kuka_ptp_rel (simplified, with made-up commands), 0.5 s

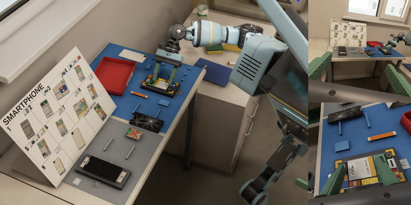R joints -33 35 76 106 -68 75 -66, 208 -614 48, 64 30 -71, 41 -91 -1, 62. L joints 54 29 -2 135 -81 68 -29, 411 107 252, 17 -98 -7, -98 -16 -9, 110. Torso joints 316. Base. Camera 986 257 1081, -45 -54 -71, -76 65 -1

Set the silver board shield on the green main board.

R: PTP_REL {A1 0.70, A2 6.85, A3 -2.35, A4 4.13, A5 -3.25, A6 -5.39, A7 9.51}
R: GRIP(29.8)
L: PTP_REL {A1 0.03, A2 -0.01, A3 -0.05, A4 -0.03, A5 -0.03, A6 0.00, A7 0.01}
